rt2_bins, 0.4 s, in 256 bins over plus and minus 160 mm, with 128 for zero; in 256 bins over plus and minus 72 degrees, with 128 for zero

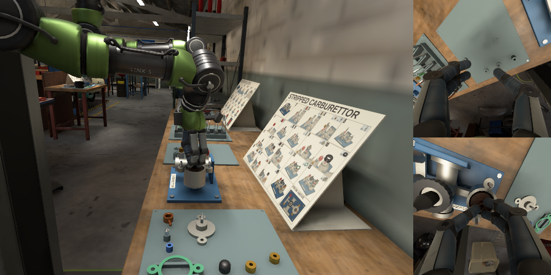R 405 -57 89, 6 -8 -100, 42 -90 10, 2, tips 0 -12 145, 12 11 147, -12 4 145. L 396 238 145, 15 18 -97, -62 -75 -24, 40, tips 0 29 146, 12 -28 146, -12 -28 146. Base. Camera 388 -641 331, 8 96 -28, 100 -7 6

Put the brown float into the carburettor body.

0 128 128 128 128 128 128 234 128 122 129 128 135 129 128 132 128 128 128 128 128 128 128 174 128 128 128 128 128 128 128 128 128 128 128 128
